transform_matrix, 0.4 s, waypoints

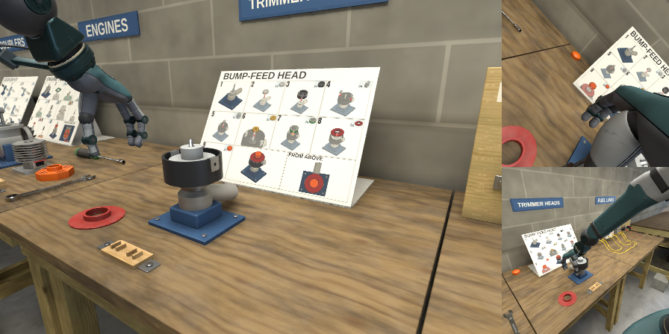R 484 238 146, 1 -1 -100, 88 48 0, 68, tips 15 5 124, 21 88 125, 4 89 125. Base. Camera 394 -363 263, 50 82 -29, 85 -53 -2
matrix: -0.477 0.879 0.007 0.484 0.879 0.477 -0.009 0.238 -0.012 0.002 -1.000 0.146; gripper: 0.068; thumb: 0.015 0.005 0.124; index: 0.021 0.088 0.125; middle: 0.004 0.089 0.125
base: 0.000 0.000 0.000

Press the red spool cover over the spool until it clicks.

matrix: -0.564 0.826 0.003 0.441 0.826 0.564 0.002 0.277 0.000 0.004 -1.000 0.053
